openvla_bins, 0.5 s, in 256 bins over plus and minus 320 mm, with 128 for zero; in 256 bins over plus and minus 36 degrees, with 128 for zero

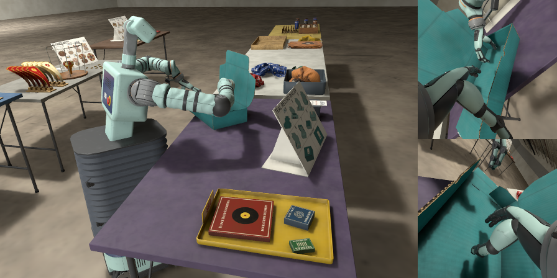R 70 -142 1819, 6 90 42, -15 -41 90, 57, tips 13 5 105, 18 74 105, 3 74 106. L -113 -228 1891, 5 91 42, -98 -4 20, 81, tips 13 32 89, 17 -111 90, 3 -110 91. Base. Camera 698, -6 -90 -43

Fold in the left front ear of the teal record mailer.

128 135 131 128 128 128 182 128 128 128 128 128 128 128 128 128 114 121 144 130 191 160 255 128 128 128 128 128 128 128 128 128 128 128 128
